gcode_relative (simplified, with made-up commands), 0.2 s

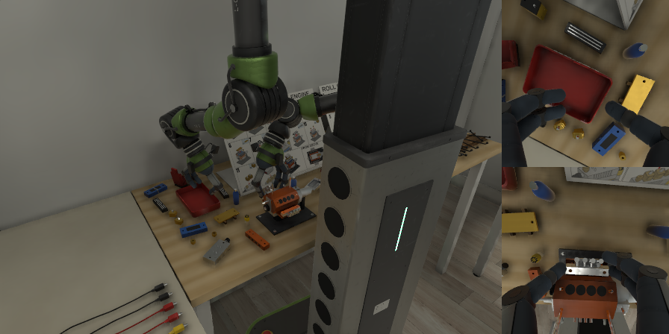R 218 85 864, 0 0 -100, 26 -97 0, 53, tips 0 -35 145, 12 31 146, -12 39 147. L 330 259 850, 18 -8 -98, -89 -44 -13, 48, tips 0 33 130, 12 -32 131, -12 -32 131. Base. Camera -519 488 1421, 79 -36 -50, -43 -90 -3

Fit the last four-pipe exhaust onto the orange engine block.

T1 G91 G1 X-0.1 Y-1.3 Z-3.2 A0.0 B0.0 C0.0 S37.8
T1 M100 (thumb) 0.0 -0.7 1.0
T1 M100 (index) 0.0 1.4 0.1
T2 G91 G1 X0.0 Y0.0 Z0.0 A0.0 B0.0 C0.0 S47.9
